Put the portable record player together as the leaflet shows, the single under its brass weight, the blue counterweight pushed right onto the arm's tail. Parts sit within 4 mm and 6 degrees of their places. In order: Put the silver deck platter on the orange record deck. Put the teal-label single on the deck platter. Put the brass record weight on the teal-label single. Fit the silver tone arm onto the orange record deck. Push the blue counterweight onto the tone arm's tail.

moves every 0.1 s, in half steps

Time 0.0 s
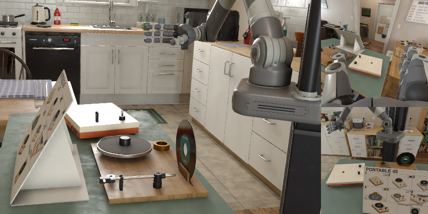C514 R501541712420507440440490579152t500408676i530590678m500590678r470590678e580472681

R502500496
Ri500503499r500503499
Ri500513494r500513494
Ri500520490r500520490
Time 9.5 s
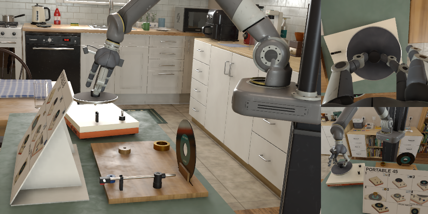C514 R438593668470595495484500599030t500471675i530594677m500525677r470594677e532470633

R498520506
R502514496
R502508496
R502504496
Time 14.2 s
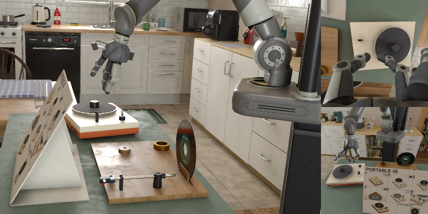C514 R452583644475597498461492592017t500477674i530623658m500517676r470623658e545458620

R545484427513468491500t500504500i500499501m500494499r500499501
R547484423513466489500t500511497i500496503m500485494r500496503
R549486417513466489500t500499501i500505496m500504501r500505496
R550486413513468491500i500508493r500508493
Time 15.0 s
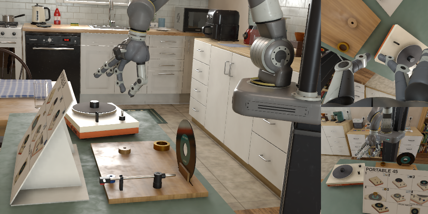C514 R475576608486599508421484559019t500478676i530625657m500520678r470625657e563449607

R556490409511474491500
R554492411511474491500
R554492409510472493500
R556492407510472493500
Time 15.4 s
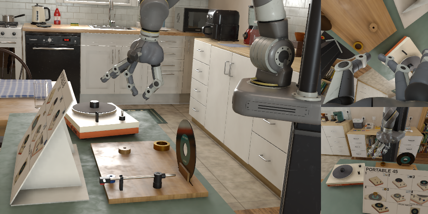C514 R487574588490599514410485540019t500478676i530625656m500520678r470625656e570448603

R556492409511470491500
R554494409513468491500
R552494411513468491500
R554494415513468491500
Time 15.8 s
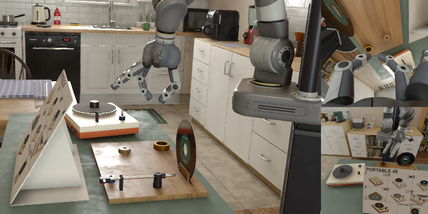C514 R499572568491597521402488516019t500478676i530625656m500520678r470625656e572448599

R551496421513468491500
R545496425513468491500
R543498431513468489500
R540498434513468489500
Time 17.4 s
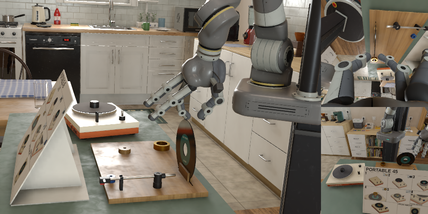C514 R524573529491594534403500474019t500478676i530625656m500520678r470625656e567454580

R498504502
R498504502
hold
hold
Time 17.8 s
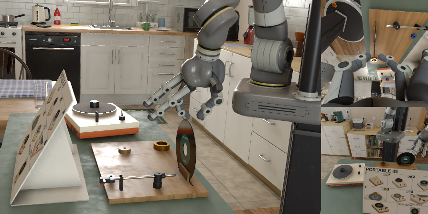C514 R524573530491594533403500474019t500478676i530625656m500520678r470625656e567454580

R497520508
R495536516t500504500m500496500
R495536516498500500500t500505500m500495500
R497530512
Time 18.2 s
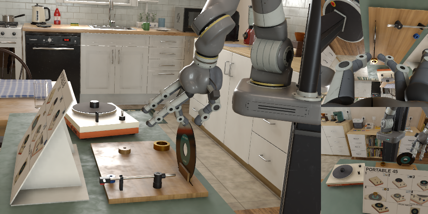C514 R523579532491594533403500474014t500480676i530625656m500518678r470625656e566455579

R499528510t500505500m500495500
R499526508t500505500m500495500
R498516504t500505500m500495500
Rt500505500m500495500
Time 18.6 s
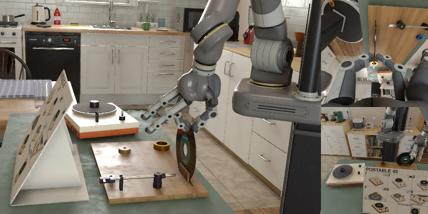C514 R523584534491594533403500474003t500486676i530625656m500512678r470625656e564456578

Rt500505500m500495500
Rt500504499i500499501m500494498r500499501
Rt500512494i500494505m500480490r500494505
Rt500521488i500493506m500467480r500493506
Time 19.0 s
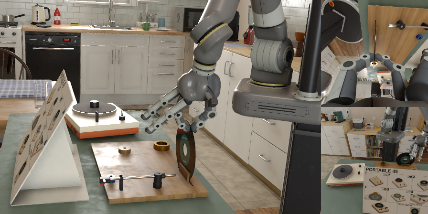C514 R523584534491594533403500474000t500489676i530624658m500509678r470624658e564456578

R500498500t500524486i500493506m500464476r500493506
R500476500t500524487i500492506m500463477r500492506
R502452498i500492506r500492506
R502438500i500492506r500492506
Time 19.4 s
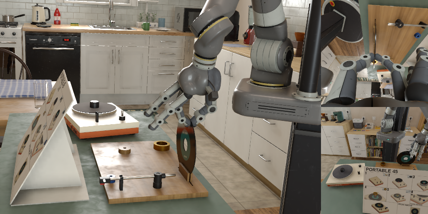C514 R523578534491594532403500474000t500490675i530614665m500508677r470614665e567454581

R498436506i500492505r500492505
R482450535500500504500i500492505r500492505
R463468570497500508500i500492505r500492505
R454476589495498510500i500492505r500492505
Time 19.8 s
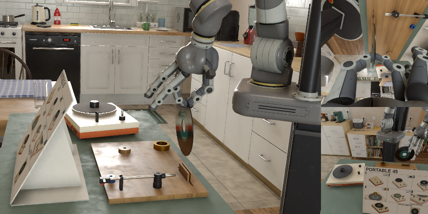C514 R519567542488594531403496474000t500490675i530605671m500508677r470605671e573449590

R450478591493498512500i500493504r500493504
R446484587491498517500
R440490584489498521500
R433496580488498523500
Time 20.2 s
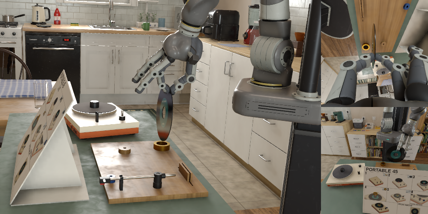C514 R506563561476594523405483473000t500490675i530598675m500508677r470598675e583445603

R425498573488498523500
R420498567489498521500
R418498565491498519500
R421502569491498517500
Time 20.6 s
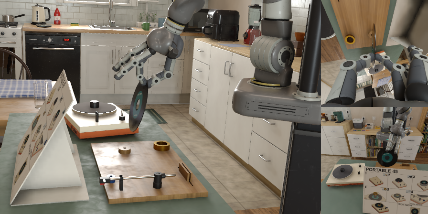C514 R488562577461591515410466474000t500490675i530598675m500508677r470598675e586444608

R423502573491498515500
R429502578493498516500
R433502582493498516500
R440502586493498514500
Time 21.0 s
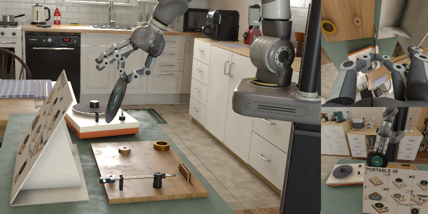C514 R472562595452587509414455475000t500490675i530598675m500508677r470598675e583445610

R448502587493498514500
R459502578493498514500
R470504564493500510500
R476504557495500508500
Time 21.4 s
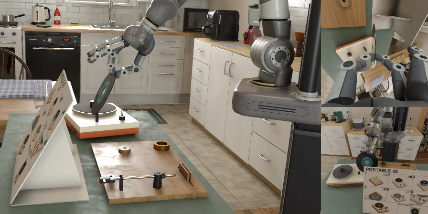C514 R463562612444583503419446477000t500490675i530598675m500508677r470598675e580445612

R481502551497498510500
R485502543497498508500
R490502537496500506500
R490504533496500506500
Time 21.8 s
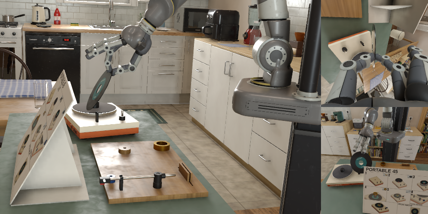C514 R459562622440580501422442478000t500490675i530598675m500508677r470598675e577445615

R492504536497500508500
R492502536497498508500
R492502534496498506500e493502518
R494504532496500506500e493502516
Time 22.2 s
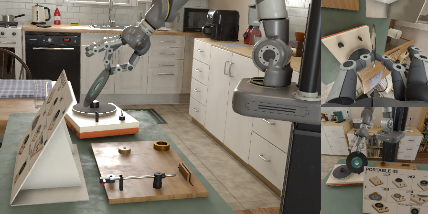C514 R457562630436577498425437479000t500490675i530598675m500508677r470598675e575446619

R494504530495498508500e495502520
R496502532495498508500e497504522
R496500530497500508500
R496502530497500508500
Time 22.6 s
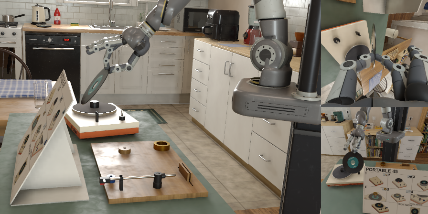C514 R455563638432574496428433481000t500490675i530598675m500508677r470598675e574447624

R498504538493498510500
R499506552491498515500
R500508560491498517500
R498512566491498517500
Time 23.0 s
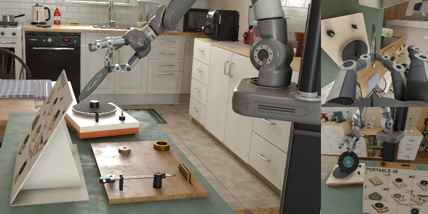C514 R454564649426566490435425485000t500490675i530598675m500508677r470598675e571448630

R493522578491498519500
R491532584491498519500
R487546575493498516500
R486552555495498512500
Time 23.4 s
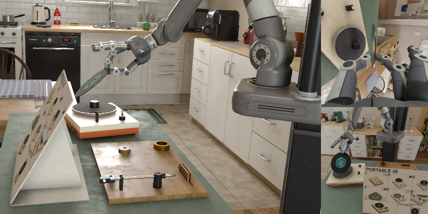C514 R452569665418556485445417489000t500490675i530598675m500508677r470598675e563456646

R492542524
R500526502
R502512494
hold
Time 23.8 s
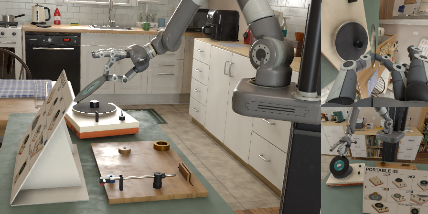C514 R451577670417553484448415490000t500490675i530598675m500508677r470598675e558460652

hold
R502500498
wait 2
R502500496
R502498494
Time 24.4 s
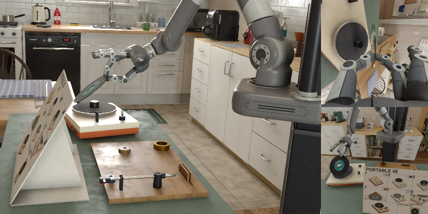C514 R451577670417553484448415490000t500490675i530598675m500508677r470598675e558460652

hold
hold
hold
R506518498t500521489i500498500m500466480r500498500e499508518
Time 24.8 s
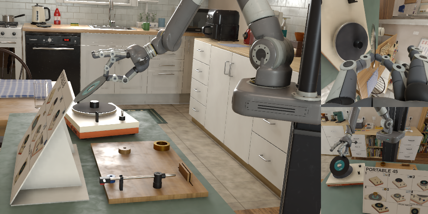C514 R451577670417553484448415490000t500490675i530598675m500508677r470598675e558460652

R512532499t500516493m500474486
R516540499498500500500t500512494i500498501m500479489r500498501
R518540499t500510496i500498501m500482492r500498501
R520540499t500508496m500485493
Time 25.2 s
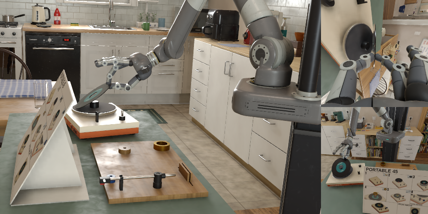C514 R454586670417553483448415490000t500489675i530595676m500509678r470595676e556463657

R518540499t500507497m500486494e470516502
R514534499t500507497m500488494e448514471
R508526497t500507497m500489495e439510450
R506520498t500506498m500490496e436514442
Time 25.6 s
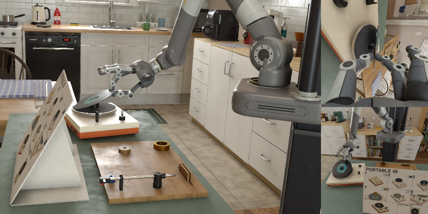C514 R457593670417553483448415490000t500488675i530594677m500509678r470594677e546467653

R506518500e432518437
R506520498m500490496e428526433
R506522498m500491496e426534429
R506524498e427546427
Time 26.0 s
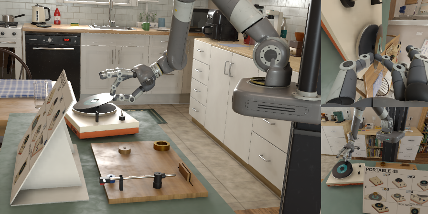C514 R458597670417553483448415490000t500488676i530594677m500509678r470594677e531473638

R506526500t500506497e427556425
R506520500e438554434
Re468530462
Rm500492497
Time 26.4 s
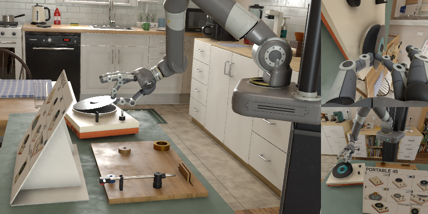C514 R459600671417553483448415490000t500487676i530594677m500509678r470594677e518483625

hold
hold
Rt500505498m500494498
Rt500502499m500498499
Rt500499500m500501500
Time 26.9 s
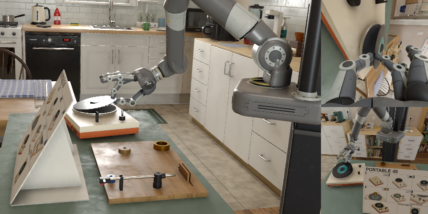C514 R459600671417553483448415490000t500487676i530594677m500510678r470594677e518483625

Rt500498500m500502500
Rt500497500m500503500
Rt500496500m500504500
Rt500496500i500515492m500504500r500515492
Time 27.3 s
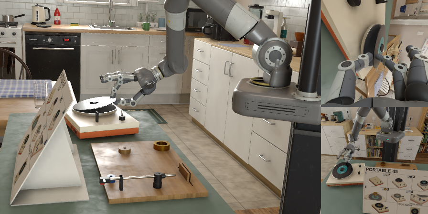C514 R459600671417553484448415490007t500483676i530595676m500514678r470595676e518483625

Ri500520489r500520489
Ri500523485m500502500r500523485
Rt500500499i500516489r500516489
Rt500497499i500511491m500504500r500511491
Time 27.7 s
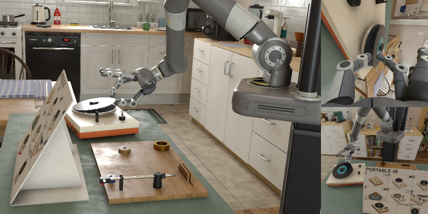C514 R459600671417553483448415490012t500481676i530620661m500516678r470620661e518483625

R508502499494504500500t500496499i500506495m500505500r500506495
R516502501486510497500i500502498m500504500r500502498
R520500501478514495500t500498500i500505496r500505496
R520500501474516494500
